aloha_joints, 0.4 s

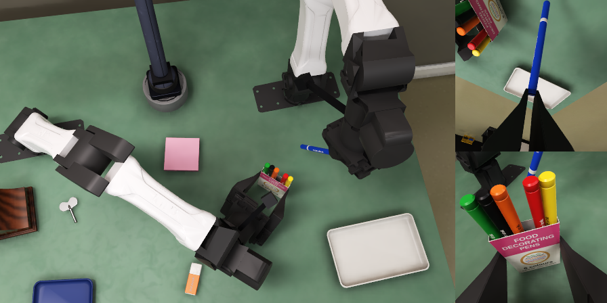R joints 46 54 68 49 29 102, 281 179 66, -58 66 -48, 76 65 -2, 63. L joints 2 -18 102 78 92 18, 273 284 194, 31 2 -95, -27 96 -6, 9. Camera 469 41 940, -30 7 -95, 21 98 1
[0.037, -0.310, 1.784, 1.354, 1.607, 0.319, 0.12, 0.811, 0.936, 1.192, 0.854, 0.510, 1.773, 0.84]

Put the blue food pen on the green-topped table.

[-0.108, -0.071, 1.830, 1.326, 1.530, 0.179, 0.08, 0.811, 0.936, 1.192, 0.854, 0.510, 1.773, 0.83]
